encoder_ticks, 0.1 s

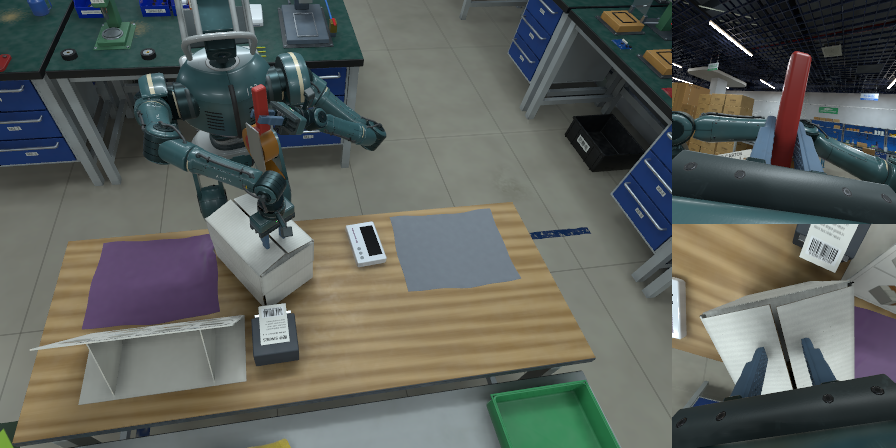R joints 109 1 -110 54 117 -87 -153, 554 -4 221, -1 -2 -100, 38 -93 1, 44. L joints 42 46 -32 144 -142 12 38, 338 33 461, 30 -84 46, -93 -36 -5, 22. Torso joints 371. Base. Camera 1231 -137 1167, -56 26 -79, 36 93 5
3287,2057,797,2660,3375,1054,303,44,2526,2567,1683,3685,437,2184,2479,22,371,0,0,2048

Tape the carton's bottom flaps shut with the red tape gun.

3283,2058,795,2660,3374,1054,302,45,2531,2565,1681,3683,437,2186,2480,0,371,0,0,2048
